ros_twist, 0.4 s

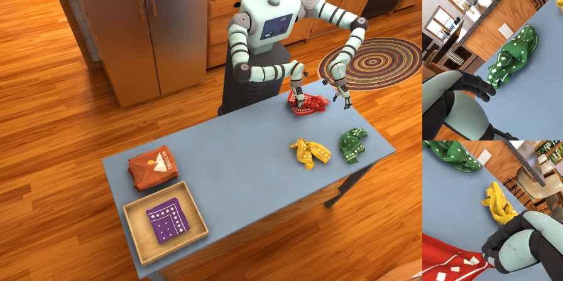R 501 -84 950, 0 1 -100, 98 -18 -1, 0, tips 13 39 101, 17 45 104, 4 46 104. L 589 156 936, 11 2 -99, -98 -16 -11, 65, tips 12 0 105, 18 -78 105, 3 -78 105. Base. Camera 1203 -996 2098, -50 27 -82, 45 89 3

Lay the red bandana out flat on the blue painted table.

right_twist: {linear: {x: 0.000, y: 0.000, z: 0.000}, angular: {x: 0.00, y: 0.00, z: 0.00}}
right_gripper: {position: 0.000}
right_thumb: {thumb_x: 0.000, thumb_y: 0.000, thumb_z: 0.000}
right_index: {index_x: 0.000, index_y: 0.000, index_z: 0.000}
right_middle: {middle_x: 0.000, middle_y: 0.000, middle_z: 0.000}
left_twist: {linear: {x: 0.023, y: -0.033, z: -0.054}, angular: {x: -0.01, y: -0.03, z: 0.09}}
left_gripper: {position: 0.065}
left_thumb: {thumb_x: 0.000, thumb_y: 0.000, thumb_z: 0.000}
left_index: {index_x: 0.000, index_y: 0.000, index_z: 0.000}
left_middle: {middle_x: 0.000, middle_y: 0.000, middle_z: 0.000}
cmd_vel: {linear: {x: 0.000, y: 0.000}, angular: {z: 0.000}}
